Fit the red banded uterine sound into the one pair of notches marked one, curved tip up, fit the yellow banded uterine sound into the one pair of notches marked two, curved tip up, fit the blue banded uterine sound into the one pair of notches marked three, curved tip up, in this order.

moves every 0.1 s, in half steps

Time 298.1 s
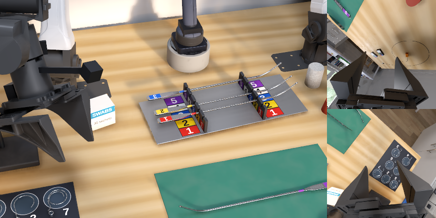C542 R472655396528585455459468414075 L614669449514583446555538574075

R500500500500500500496
R515502504498486506500
R538506510493466515494
R562510521485440526500
R580512530480422532493
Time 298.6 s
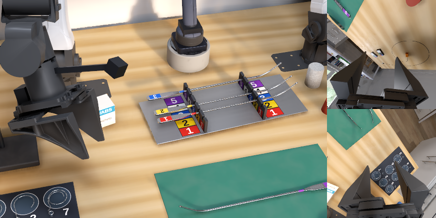C542 R480657399530585458487460409059 L614669449514583446555538574075

R589512542476410537500
R590514551475404539494
R584516559472404539500
R580518560471404536494
R574518561468404534500
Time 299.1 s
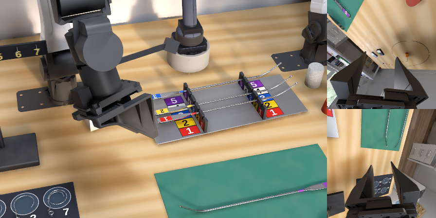C542 R499660411534587464557451434046 L614669449514583446555538574075

R570518560468402531493
R564518564467402532500
R560518563466404530494
R554520563465404528500
R550524562463402527494
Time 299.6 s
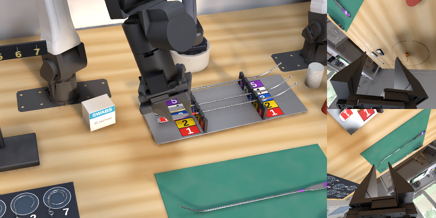C542 R514664426538588471592463509033 L614669449514583446555538574075

R549528564462402526500
R546530564463402524493
R545532566461404523500
R541532568460402522496
R539532569460402519500
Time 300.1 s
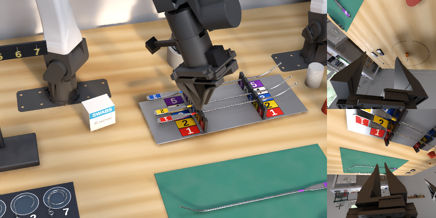C542 R526672443543587477552497585016 L614669449514583446555538574075

R541534571458402518500
R540534572458404515500
R540532575456404514500
R534526567461416510500
R526518554471436508500
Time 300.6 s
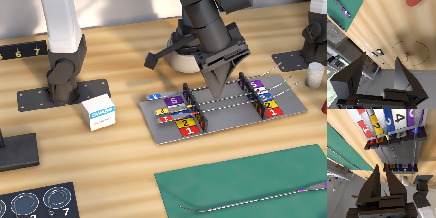C542 R535679460548586483480530593016 L614669449514583446555538574075

R515510532482462504500
hold
hold
R503502500
hold
R507510495498496499500
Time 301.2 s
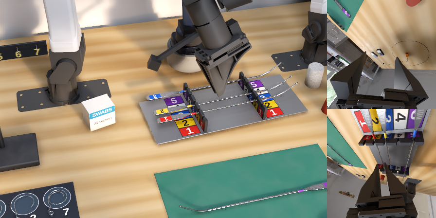C542 R536680463549586484469534589016 L614669449514583446555538574075

R513524493498492496500
R515534491
R513534490500496497500
R510532487
R510532487
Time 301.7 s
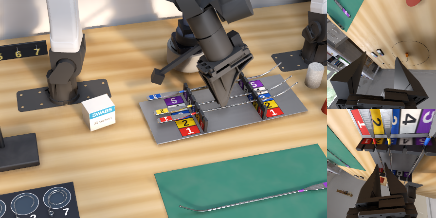C542 R538686461551585485467535588016 L614669449514583446555538574075

R507526491
hold
hold
R501502498500498500484
hold
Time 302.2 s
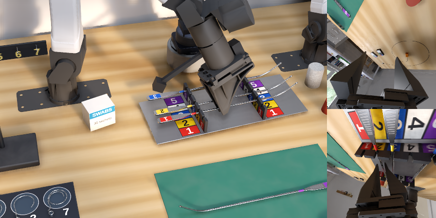C542 R539689459551585485467535588014 L614669449514583446555538574075

R502502501
hold
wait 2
R502484494497500498500
R501470493
R501464488
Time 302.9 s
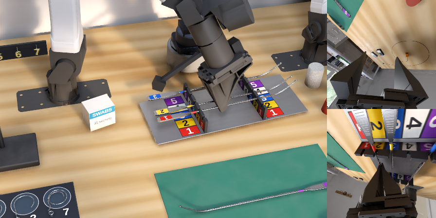C542 R539688460551585486466535588003 L614669449514583446555538574075

R505470484497500498500
R510484475
R512494469
R511506473
R507512485
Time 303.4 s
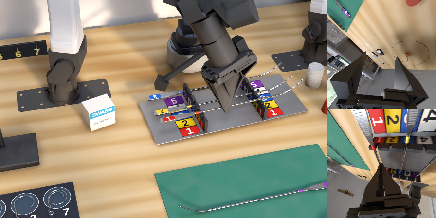C542 R540685454552584485467536587003 L614669449514583446555538574075

hold
R504504498
hold
hold
R502502504509500505500
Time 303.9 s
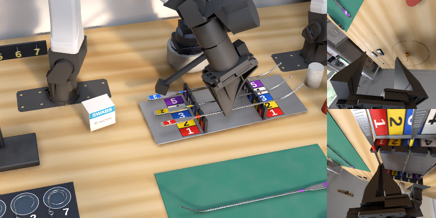C542 R540686453551584485467536588003 L614669449514583446555538574075

R501506506518500509500
R501512506517500508500
R500518503
R500520500
R501520498
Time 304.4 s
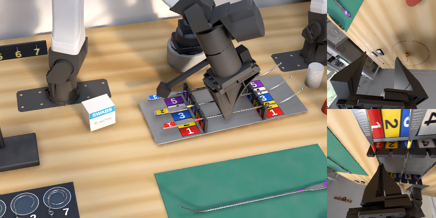C542 R540689454548588492466527590003 L614669449514583446555538574075

R501514498
R503508500
R500504500500500500500
hold
R500504500500500500513
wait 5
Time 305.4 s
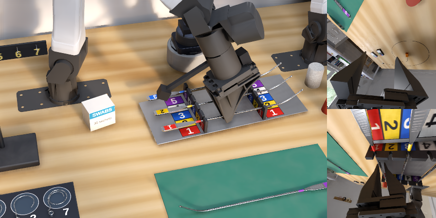C542 R540690454548588493466526590016 L614669449514583446555538574075

hold
R501502498
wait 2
R500484503
R498468509
R491462521497502498500
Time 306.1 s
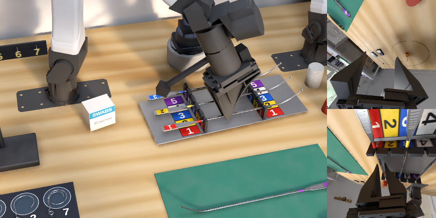C542 R540687455548587493465527590016 L614669449514583446555538574075

R483472538492502497500
R475484557488502496500
R472494565485502496500
R478498547
hold
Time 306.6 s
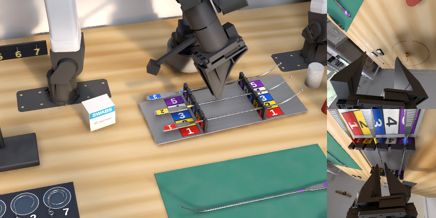C542 R535684467550585485467535588016 L614669449514583446555538574075

hold
hold
R504506495498502499500
R506516492497502498500
R507526491498500499500
R507530491
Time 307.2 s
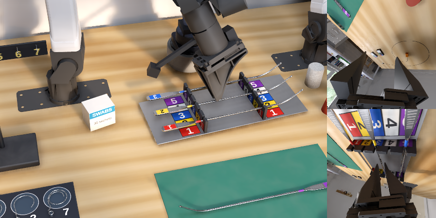C542 R536687466550585484467536588016 L614669449514583446555538574075

R507522495
hold
hold
R500502500501498498484
hold
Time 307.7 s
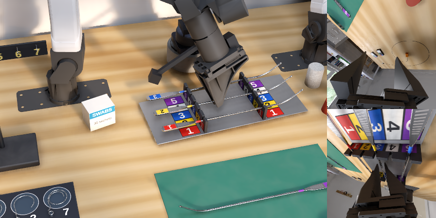C542 R536690465550585484467536588011 L614669449514583446555538574075

hold
hold
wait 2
R503484500
R503468500
R505464497
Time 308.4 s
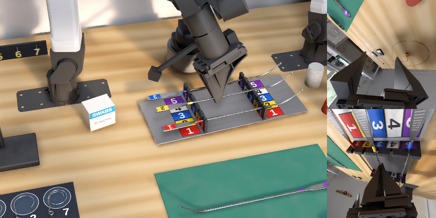C542 R537686465551585485467535588003 L614669449514583446555538574075

R507470488
R510482477
R514490470
R511502476
R507510485499500502500
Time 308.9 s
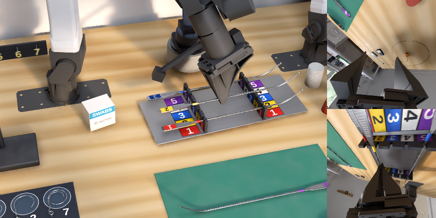C542 R539684461551585485467535588003 L614669449514583446555538574075

hold
hold
hold
R504504498498498499500
R507508498
R507512498
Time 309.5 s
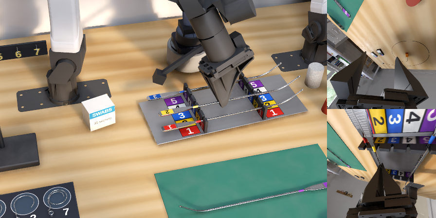C542 R539686460550585484467536587003 L614669449514583446555538574075

R504514498
R501518498
R501520498
hold
hold
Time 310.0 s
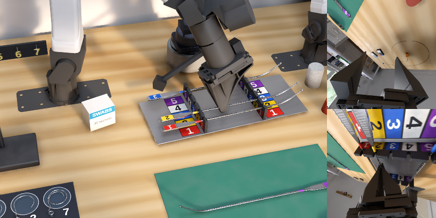C542 R539689460550585484467535587003 L614669449514583446555538574075

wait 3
R503502500
R503504500
hold
hold
R503500500
hold
R503500500501500498513
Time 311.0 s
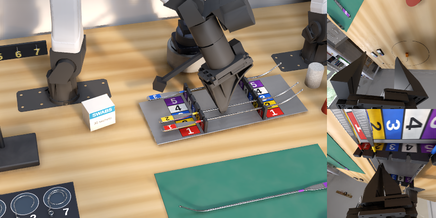C542 R539690460550585484467536587003 L614669449514583446555538574075

hold
R503500500
hold
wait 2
R499486504498500499500
R497472510
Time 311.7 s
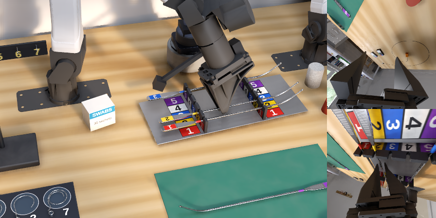C542 R539688460550585485467536587016 L614669449514583446555538574075

R494464518
R489470530
R480484548500502503500
R472496565499502504500
R469502575499502504500
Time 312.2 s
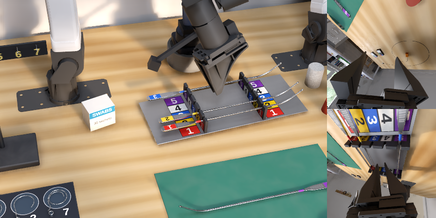C542 R535684471549586484466535587016 L614669449514583446555538574075

R470502573499502504500
R480500551
hold
hold
R497500500
R497502498
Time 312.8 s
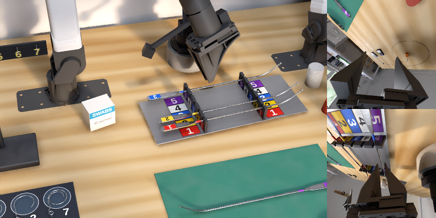C542 R532684479548586484466535587016 L614669449514583446555538574075

R499510492
R500520487
R504528485
R506530487
R503522492
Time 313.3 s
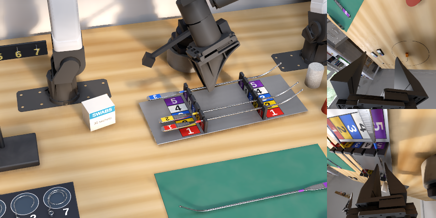C542 R533689477548586483467535588016 L614669449514583446555538574075

hold
hold
R502502501502498501484
hold
hold
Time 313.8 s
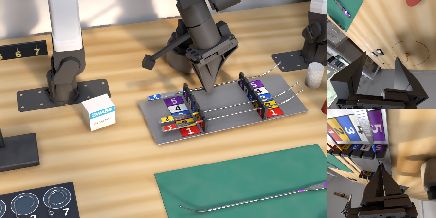C542 R533690477547587485466534588003 L614669449514583446555538574075

hold
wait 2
R501484498498502499500
R501470498
R503464487497502500500
R510470472497500500500
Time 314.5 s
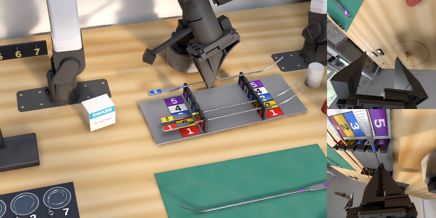C542 R533686476547587484467534588003 L614669449514583446555538574075

R519480454
R523490445498498499500
R518502451
R512508466
R506506482
